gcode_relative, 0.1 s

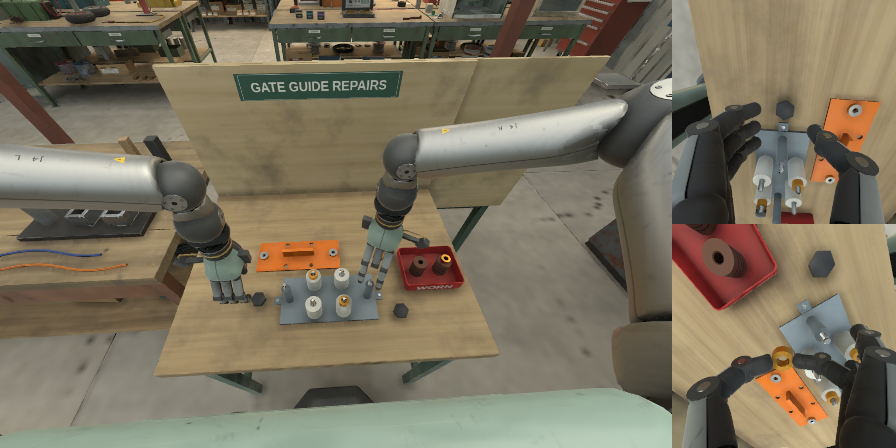R 469 -140 974, 0 0 -100, -89 45 0, 19, tips 0 -21 129, 23 80 144, 0 16 130, -23 81 144. L 416 215 971, -1 1 -100, 100 -1 -1, 53, tips 0 36 145, 23 -34 147, 0 -35 147, -23 -35 147. Base. Camera 132 -5 1523, 64 -4 -77, -6 -100 0

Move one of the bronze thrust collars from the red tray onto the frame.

T1 G91 G1 X-2.5 Y20.2 Z-0.5 A0.2 B0.0 C-3.3 S4.4
T1 M100 (index) 0.0 -1.1 0.7
T1 M100 (middle) 0.0 -1.1 -0.6
T1 M100 (ring) 0.0 -1.5 0.4
T2 G91 G1 X0.0 Y0.0 Z0.0 A0.0 B0.0 C0.0 S54.3
